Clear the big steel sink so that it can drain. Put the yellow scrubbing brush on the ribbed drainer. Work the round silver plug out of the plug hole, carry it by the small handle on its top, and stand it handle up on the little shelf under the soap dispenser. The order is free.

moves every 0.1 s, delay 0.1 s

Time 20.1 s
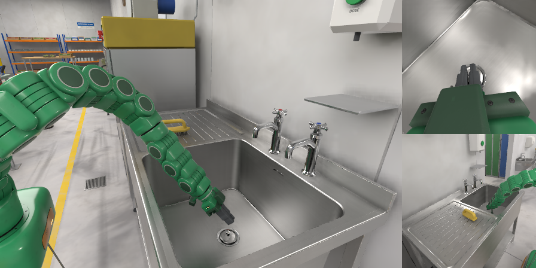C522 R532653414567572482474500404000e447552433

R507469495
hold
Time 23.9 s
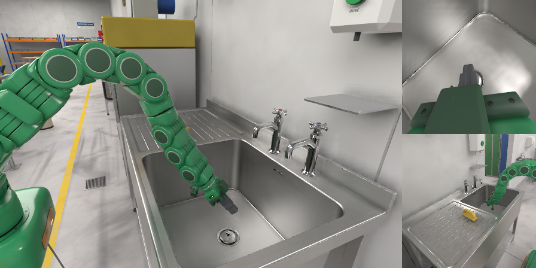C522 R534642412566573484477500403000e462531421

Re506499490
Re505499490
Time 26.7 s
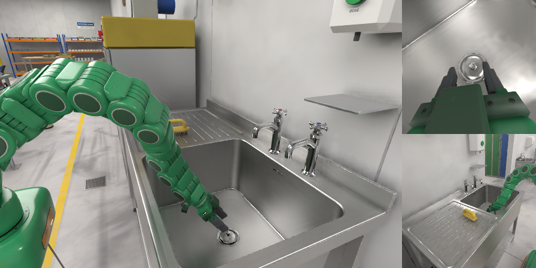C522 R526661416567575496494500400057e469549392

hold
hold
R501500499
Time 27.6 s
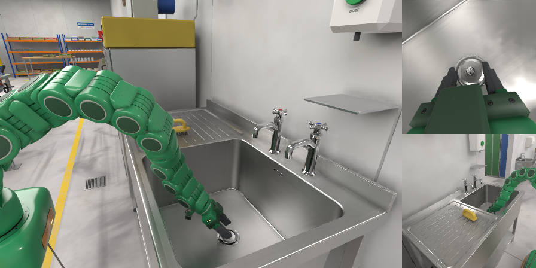C522 R530668413566575496494500400057e471555393

R503504498
hold
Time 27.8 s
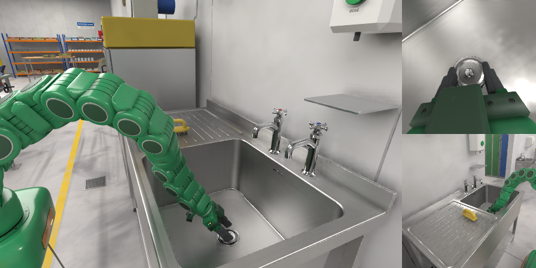C522 R531670413566575496494500400057e471557393

hold
hold
R501499500
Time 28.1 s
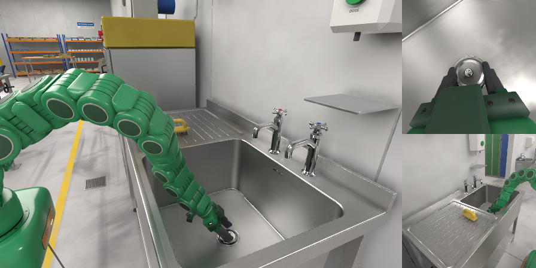C522 R531670413567574496494500400057e471558393

hold
hold
R500499501
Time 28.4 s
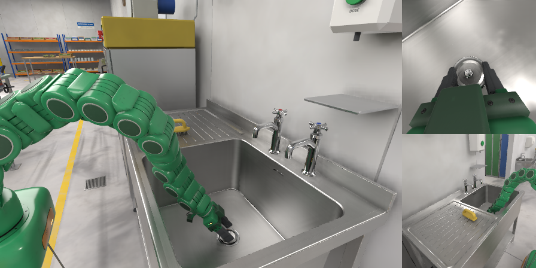C522 R532670413567574496494500400057e471557393

hold
hold
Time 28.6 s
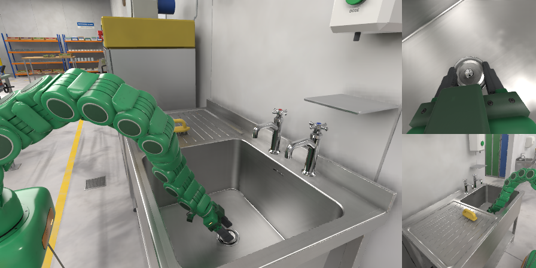C522 R532670413567574496494500400057e471557393

hold
R501499500499500500460
R501499500499500500460
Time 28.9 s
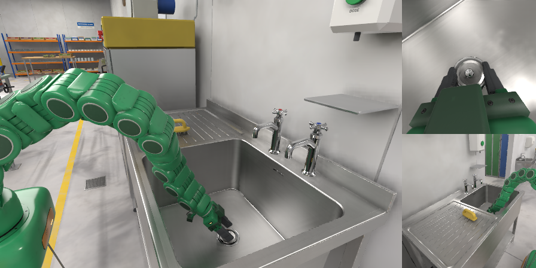C522 R532670413567574496494500400057e471557393

R500500500500500500460
R499500500500500500468
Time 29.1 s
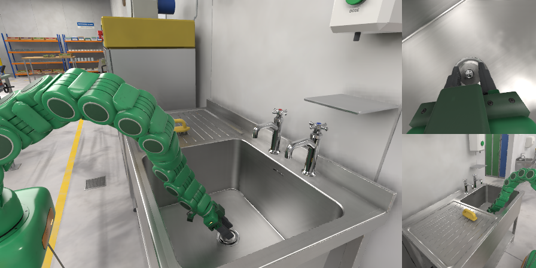C522 R532669413567574495494499400033e471557394

R500500499
hold
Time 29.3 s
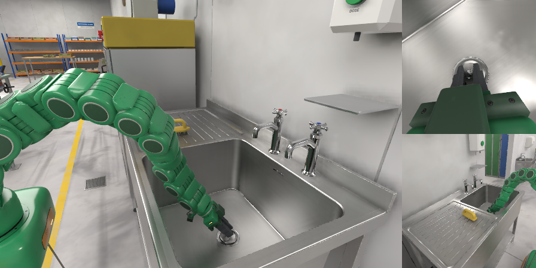C522 R532669413567574496494499400020e471557394

R500498499
R500496499
R500492499
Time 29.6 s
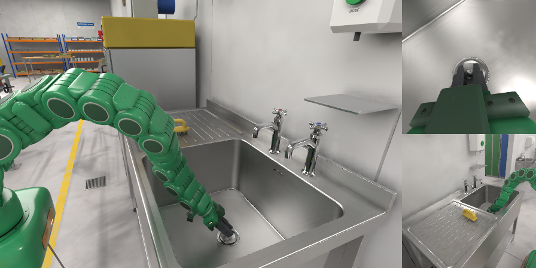C522 R532669413567574496494500400020e471557393

R500487499
R500482500
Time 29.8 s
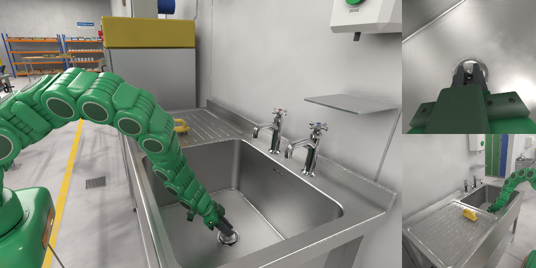C522 R532669413566575496494499400020e471556393

R500476500
R502468498e498471493
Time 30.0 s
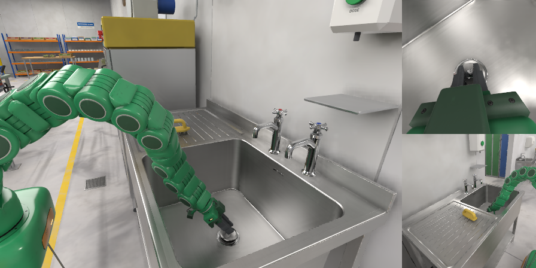C522 R532664413567574495494499400020e471553392

R505459495500499500500e497463491
R508452494500498500500e495457489
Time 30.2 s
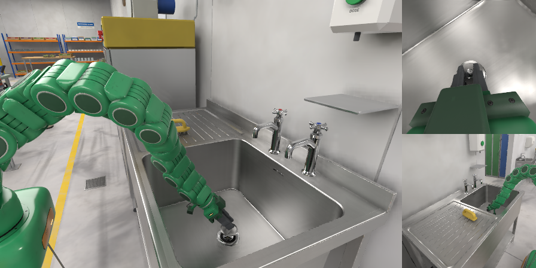C522 R532658412567574495494499400020e470547391

R510449492500498500500e494454489
R512447491501498500500e492453491
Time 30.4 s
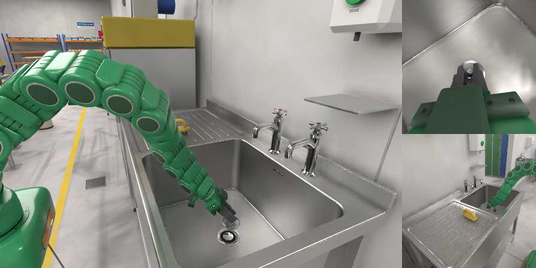C522 R534647411567574496495499400020e469537388

R513447490500498500500
R513447490500497500500
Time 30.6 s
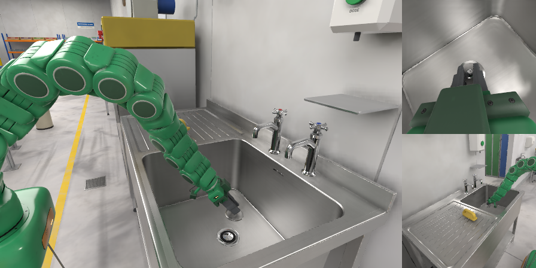C522 R535639410567574497496500400020e467527386

R512446491
R512448490500498500500
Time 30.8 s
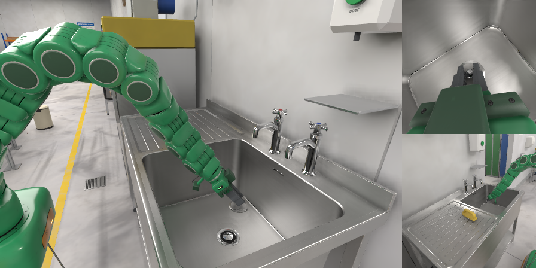C522 R539624407567574499499500400020e465517385

R512449490500498500500e485460505
R511451492500498500500e486465497
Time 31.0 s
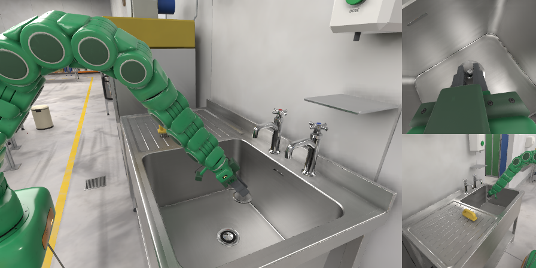C522 R541613405567574500500499400020e462508386

R510454493500498500500e489472488
R511456494500498500500
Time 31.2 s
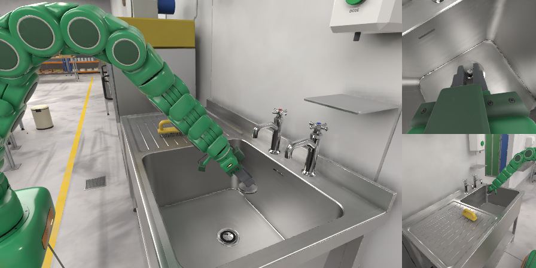C522 R544602403567574501502499400020e459500386

R512453493500498500500e491479474
R511450493500497500500e490479475
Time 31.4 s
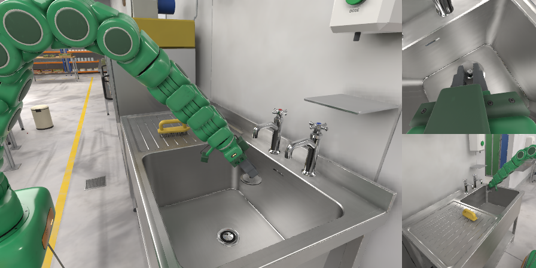C522 R545595402567575501503499400020e457495382

R511448492500497499500
R512446492500497499500
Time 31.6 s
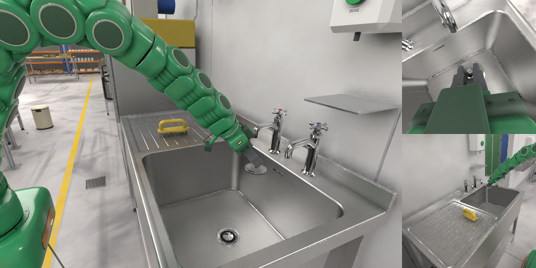C522 R548582400566575503505500400020e455490375

R512447492
R513446492499498499500
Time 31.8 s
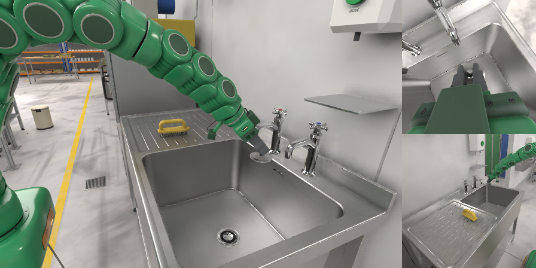C522 R550570398566575505507500400020e452487369

R512447492499497499500
R512447491
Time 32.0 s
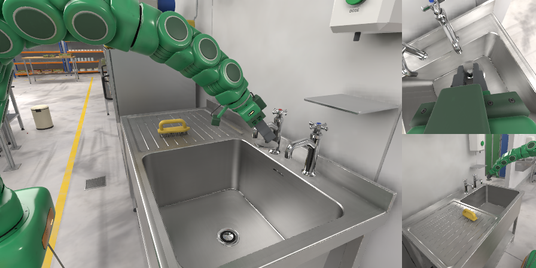C522 R552562397566575506508501400020e451485366

R515447491499498499500
R516448492
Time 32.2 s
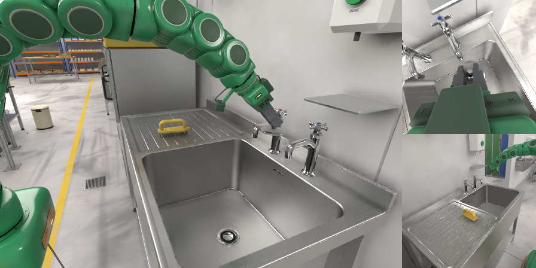C522 R555548394566575507510501401020e450482365

R520455494499499500500
R524462498499499499500e514492525
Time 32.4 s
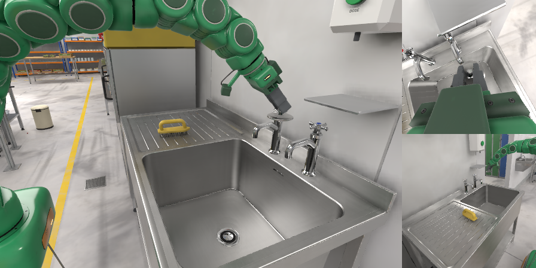C522 R559537392566575508512500401020e450480366

R526468500499499499500e518493527
R526479503e522502525
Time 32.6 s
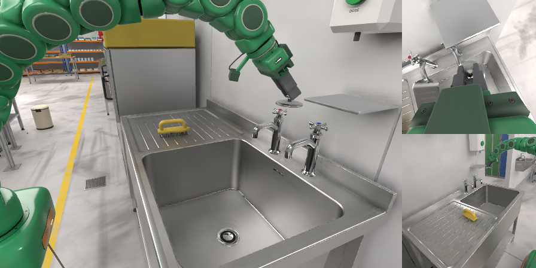C522 R563528392566575509513501401020e453478372

R526489506500499499500e524510523
R526494506e525514520
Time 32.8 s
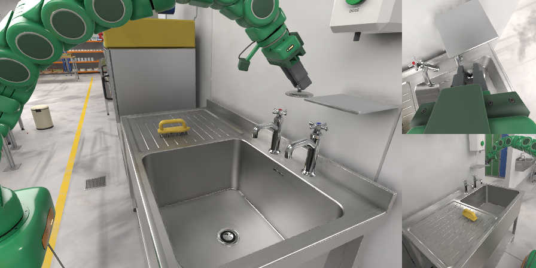C522 R567524392565575510514500401020e458478377

R527496507499499499500e527517518
R528503509e530521515
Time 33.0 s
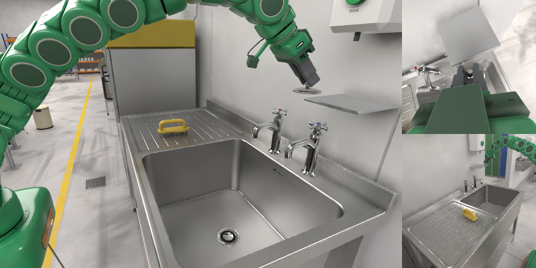C522 R574521394566575510515500401020e463481382

R528507510500499499500e531524511
R526509510e529527509
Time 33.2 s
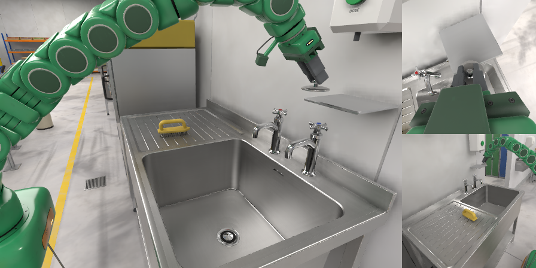C522 R580521396566575510516499401020e470485386

R520510508500499500500e525529508
R512505504e515520505
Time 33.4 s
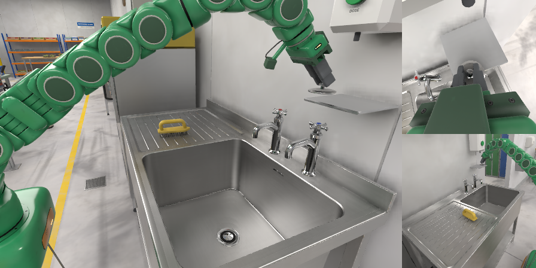C522 R586524398566575511517499401020e476492388

Re505508502
hold
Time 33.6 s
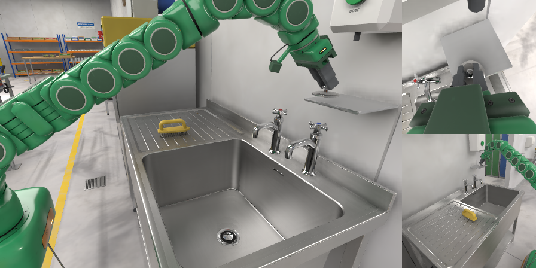C522 R589525399566575511517499402020e480497389

hold
hold
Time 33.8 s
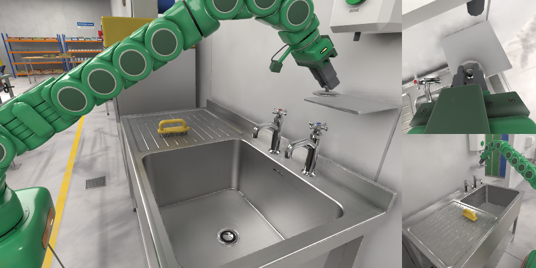C522 R589525399566574511517499402020e480497389

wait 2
R499500500
hold
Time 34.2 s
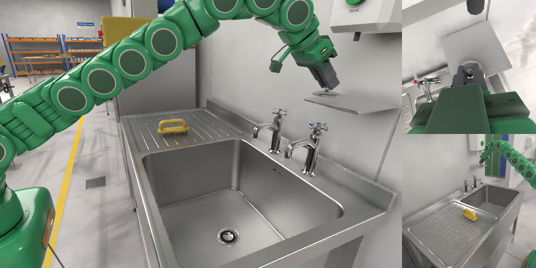C522 R589525399566574511517499402020e480497389

hold
hold
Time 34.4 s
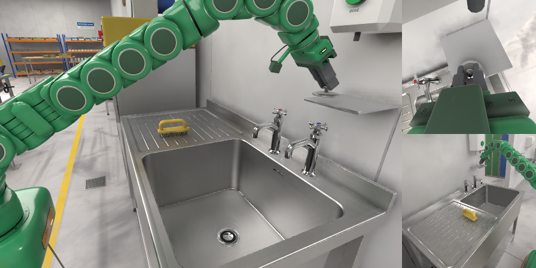C522 R589525399566575511517499402020e480496389

R507501500e508509499
R514504502e518520498
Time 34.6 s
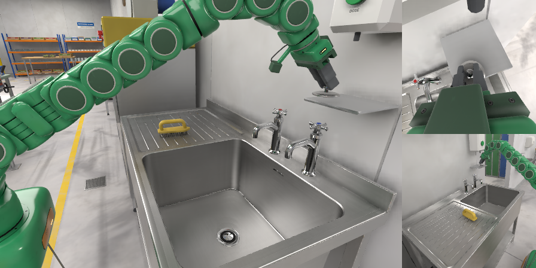C522 R589525399566574511517499402020e480496389

R514508503
R510507502
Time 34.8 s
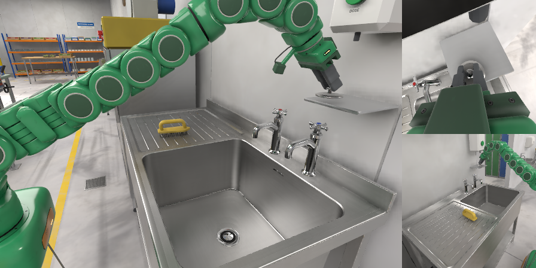C522 R591526400566575511517499401020e484500389

R505508501e509518500
R502504501e507518503
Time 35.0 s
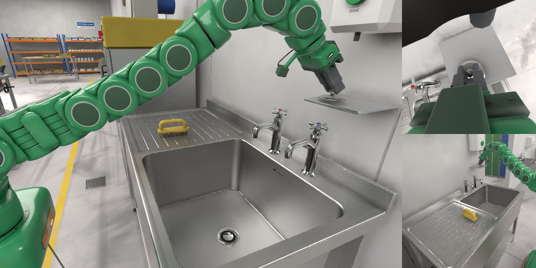C522 R594528400566575511517499402020e488506388

R500502500e504514503
Re501505501
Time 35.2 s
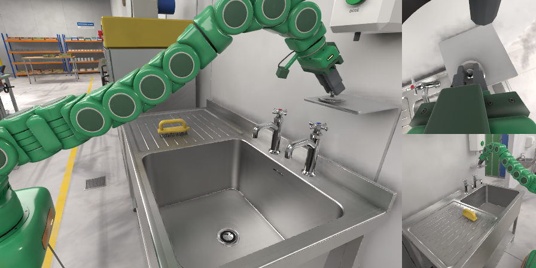C522 R594529400566574511517499402020e489509389

R500501500500500500500
hold
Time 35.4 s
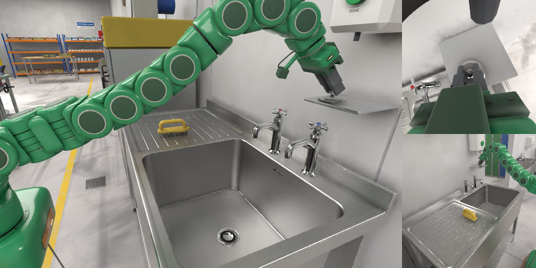C522 R594529400566574511517499402020e490511389

hold
R500502500
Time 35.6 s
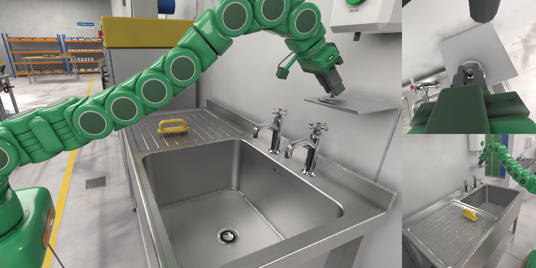C522 R594529400566574511517499402020e490511389

R500504500
R500499500
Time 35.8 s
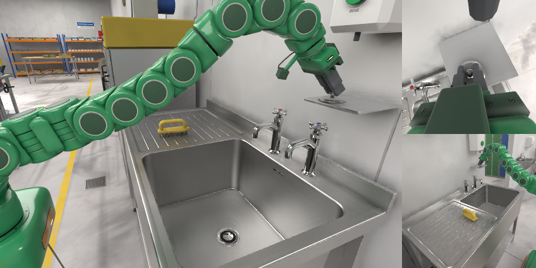C522 R594529400566574511517499402020e490512389

hold
hold
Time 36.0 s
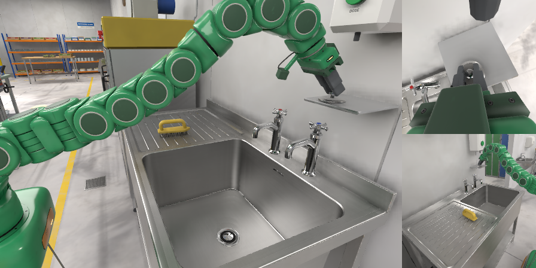C522 R594529400566574511517499402019e490512389

R500501500
hold
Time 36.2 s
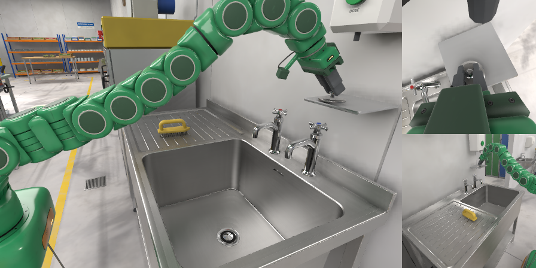C522 R594529400566574511517499402019e490511389

hold
R499500500500500500537
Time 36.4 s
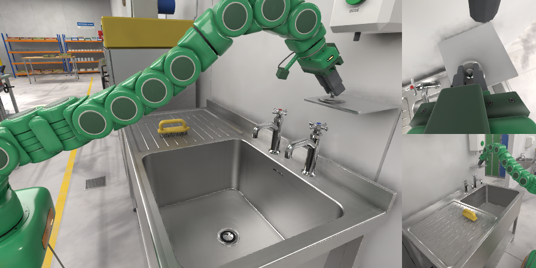C522 R594529400566574511517499402019e490511389

hold
R500500500
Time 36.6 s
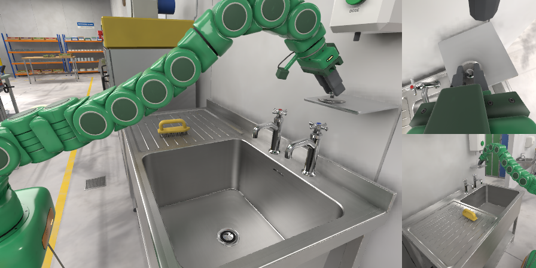C522 R594529401566574511517499402029e490512389

hold
hold
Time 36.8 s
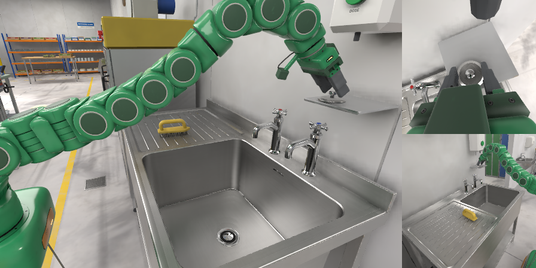C522 R594529400566574511517499402056e490512389

hold
hold
R495495499
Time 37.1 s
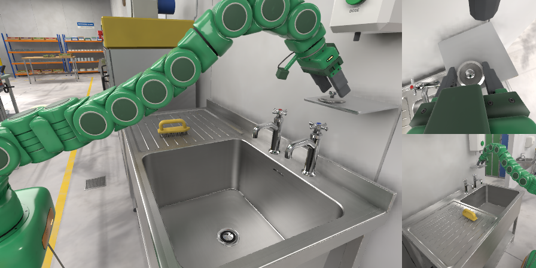C522 R594529400566574511517499402056e490512389

R487489498
R479484496500500500500
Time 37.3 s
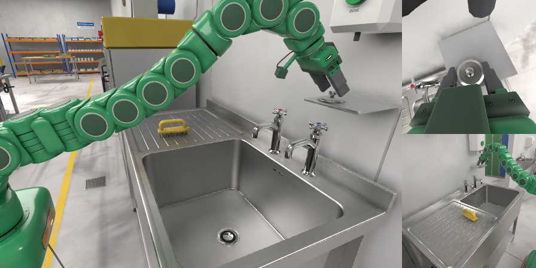C522 R592528400566574511517500402056e490513390

R472485496500500501500e491504505
R467487493500500503500e487501505
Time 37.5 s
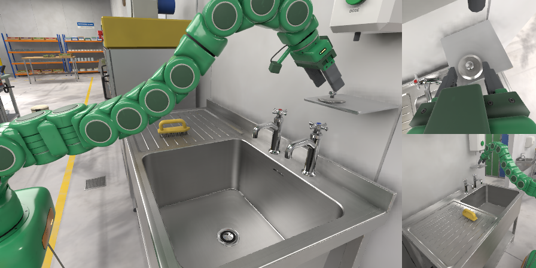C522 R587525399566574511517500402056e490516390

R460487494500500503500e487502502
R463491493499500504500e485499503
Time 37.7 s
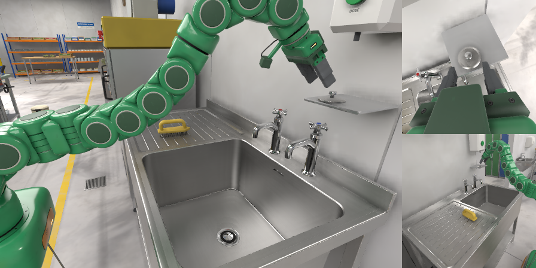C522 R579522398565575512517500402056e487517391

R471493495e481490509
R476494496499500503500e479485512
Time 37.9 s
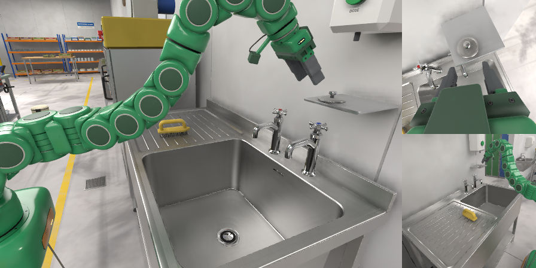C522 R573521397564576511518500402056e484518392

R479495497e480486512
R481495497500500502500e482487510
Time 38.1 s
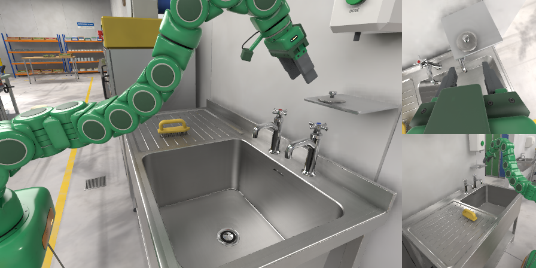C522 R567519396562578511518500402056e480515394

R487498498e489491507
hold
